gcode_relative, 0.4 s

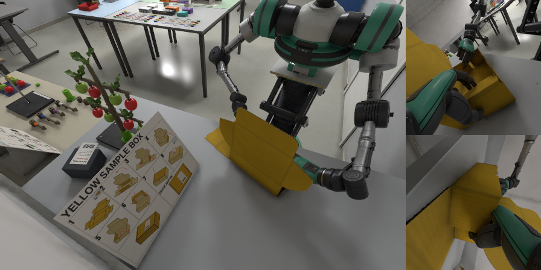R 528 -56 830, 87 0 -50, 5 100 7, 0, tips 14 45 123, 16 56 126, 7 45 63, -10 43 56, -22 42 51. L 533 175 838, -8 -30 -95, 17 94 -31, 53, tips 15 -14 124, 24 -82 125, 6 -83 125, -10 -41 64, -22 -39 58. Base. Camera 1005 168 1497, -49 -44 -75, -61 79 -6

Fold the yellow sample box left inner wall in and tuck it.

T2 G91 G1 X0.7 Y3.8 Z-1.4 A4.3 B-0.8 C-0.1 S38.0
T2 M100 (middle) 0.1 0.9 0.4
T2 M100 (little) 0.4 0.0 -0.9
